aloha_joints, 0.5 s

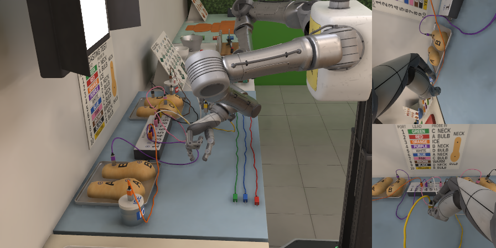R joints 70 67 -113 139 -8 -61 156, 502 -121 153, 16 55 -82, 96 -27 0, 1, tips 16 38 134, 17 62 135, 7 49 68, -12 47 60. L joints 82 41 -118 133 37 -109 106, 502 213 107, 1 67 -74, -100 1 0, 13, tips 15 -30 134, 16 -71 136, 7 -47 80, -11 -43 71. Torso joints 806. Base. Camera 357 1481 801, 13 -90 -41, -99 -12 -5
[1.428, 0.713, -2.060, 2.322, 0.638, -1.906, 1.848, 0.12, 0.015, -0.030, 0.134, 0.016, -0.071, 0.136, 0.007, -0.047, 0.080, -0.011, -0.043, 0.071, 1.228, 1.162, -1.981, 2.427, -0.147, -1.068, 2.729, 0.01, 0.016, 0.038, 0.134, 0.017, 0.062, 0.135, 0.007, 0.049, 0.068, -0.012, 0.047, 0.060, 0.806, 0.000, 0.000, 0.000]

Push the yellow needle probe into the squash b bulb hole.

[1.429, 0.709, -2.058, 2.321, 0.642, -1.908, 1.848, 0.12, 0.015, -0.031, 0.134, 0.016, -0.071, 0.136, 0.007, -0.047, 0.080, -0.011, -0.044, 0.071, 1.227, 1.167, -1.981, 2.427, -0.151, -1.063, 2.730, 0.00, 0.018, 0.059, 0.125, 0.021, 0.040, 0.125, 0.007, 0.048, 0.068, -0.012, 0.047, 0.060, 0.806, 0.000, 0.102, -0.002]
